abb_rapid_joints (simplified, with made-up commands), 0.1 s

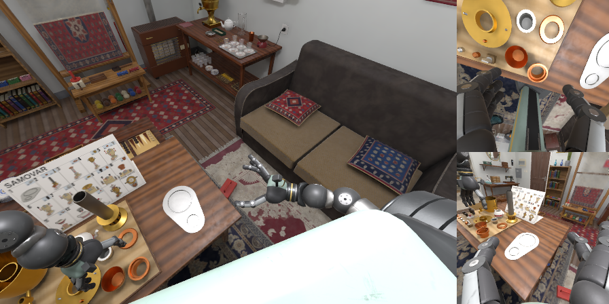R joints -37 38 8 122 -38 17 104, 383 -172 302, 57 80 -18, 82 -55 15, 118, tips 0 -69 145, 23 102 129, 0 67 147, -23 102 129. L joints 89 70 -124 130 -61 -21 -91, 318 318 213, 0 -1 -100, 57 -82 1, 104, tips 0 61 145, 23 -60 147, 0 -60 147, -23 -60 147. Torso joints 900. Base. Head -19 53. Camera 120 -28 877, 57 -20 -79, -33 -94 0
T_ROB_R: MoveAbsJ [-37.0,38.2,8.4,121.6,-38.1,17.4,104.1], v10, fine, tool0;
T_ROB_R: g_MoveTo 118.1;
T_ROB_R: Set_thumb [0.0,-68.8,144.9];
T_ROB_R: Set_index [23.0,102.1,129.3];
T_ROB_R: Set_middle [0.0,67.0,146.5];
T_ROB_R: Set_ring [-23.0,102.1,129.3];
T_ROB_L: MoveAbsJ [88.9,69.9,-124.1,129.6,-61.0,-21.4,-91.1], v10, fine, tool0;
T_ROB_L: g_MoveTo 103.5;
T_ROB_L: Set_thumb [0.0,61.5,144.6];
T_ROB_L: Set_index [23.0,-59.8,146.5];
T_ROB_L: Set_middle [0.0,-59.8,146.5];
T_ROB_L: Set_ring [-23.0,-59.8,146.5];
Set_torso [900.0];
Set_base [0.0,0.0,0.0];
Set_head [-19.2,52.6];

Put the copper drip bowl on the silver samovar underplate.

T_ROB_R: MoveAbsJ [-36.1,34.8,5.7,117.8,-38.3,21.9,105.6], v200, fine, tool0;
T_ROB_R: Set_thumb [0.0,-68.7,145.0];
T_ROB_R: Set_index [23.0,102.0,129.7];
T_ROB_R: Set_middle [0.0,67.5,146.8];
T_ROB_R: Set_ring [-23.0,102.0,129.7];
T_ROB_L: MoveAbsJ [80.8,73.5,-124.3,123.7,-52.8,-24.0,-99.5], v400, fine, tool0;
T_ROB_L: g_MoveTo 103.8;
T_ROB_L: Set_thumb [0.0,62.4,145.1];
T_ROB_L: Set_index [23.0,-60.2,147.3];
T_ROB_L: Set_middle [0.0,-60.2,147.3];
T_ROB_L: Set_ring [-23.0,-60.2,147.3];
Set_base [0.0,-0.1,0.0];
